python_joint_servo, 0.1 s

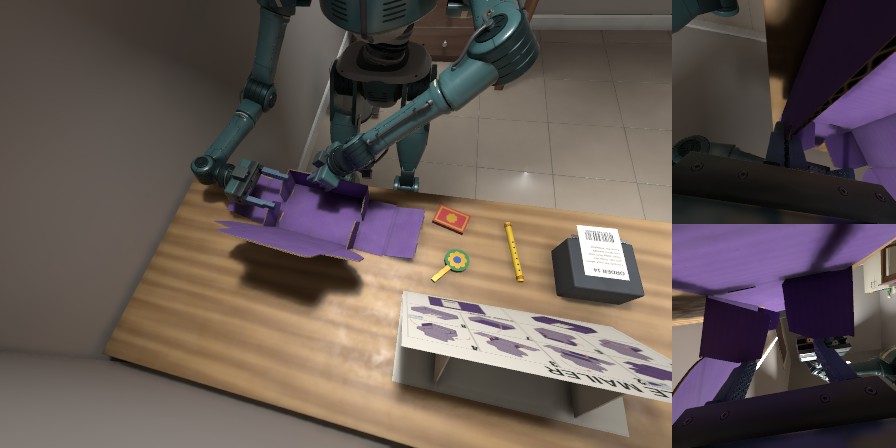R joints 26 18 -1 67 99 -94 92, 505 -157 90, 4 99 -14, -100 4 -2, 79. L joints 96 12 -129 90 156 -18 110, 426 -91 64, -7 -70 -71, 100 -6 -5, 3. Torso joints 419. Base. Camera 871 192 726, -42 -24 -88, -27 95 -13
right.servo_j([0.460, 0.318, -0.023, 1.163, 1.724, -1.640, 1.608])
right.gripper.move(0.079)
left.servo_j([1.676, 0.203, -2.259, 1.568, 2.730, -0.321, 1.918])
left.gripper.move(0.003)
torso.move(0.419)
base.move(0.000, 0.000, 0.000)

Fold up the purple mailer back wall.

right.servo_j([0.463, 0.317, -0.032, 1.137, 1.708, -1.637, 1.613])
right.gripper.move(0.080)
left.servo_j([1.673, 0.207, -2.256, 1.565, 2.734, -0.310, 1.921])
left.gripper.move(0.000)
